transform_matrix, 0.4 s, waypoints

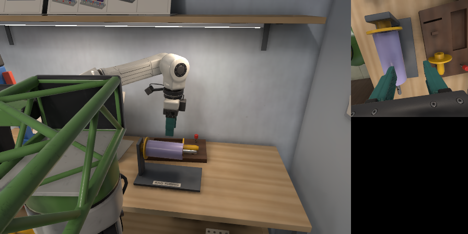R 801 -132 188, 0 7 -100, 99 -10 0, 54. Base. Camera 37 -165 589, 91 2 -42, 2 -100 0
matrix: 0.103 0.995 0.005 0.801 0.992 -0.103 0.068 -0.132 0.068 -0.002 -0.998 0.188; gripper: 0.054
base: 0.000 0.000 0.000

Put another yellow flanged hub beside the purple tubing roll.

matrix: 0.064 0.998 0.005 0.899 0.998 -0.064 0.004 -0.160 0.005 0.004 -1.000 0.100
